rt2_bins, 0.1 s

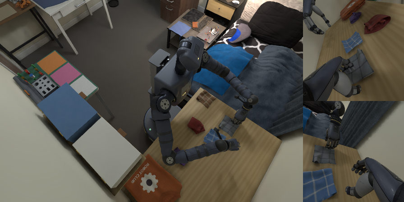R 562 -80 147, 9 11 -99, 64 76 14, 50, tips 15 14 125, 21 79 126, 4 80 125, -13 80 121, -27 82 110. L 527 191 38, -1 10 -100, -8 99 10, 50, tips 15 -15 125, 21 -79 125, 4 -79 125, -13 -79 122, -28 -82 109. Base. Camera 301 -566 1310, -29 33 -90, 79 62 -3

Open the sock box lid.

0 128 128 128 128 128 128 120 128 128 128 128 128 128 128 128 128 128 128 128 128 128 128 128 128 121 129 130 127 123 128 128 128 128 128 128 128 128 128 128 128 128 128 128 128 128 128 128
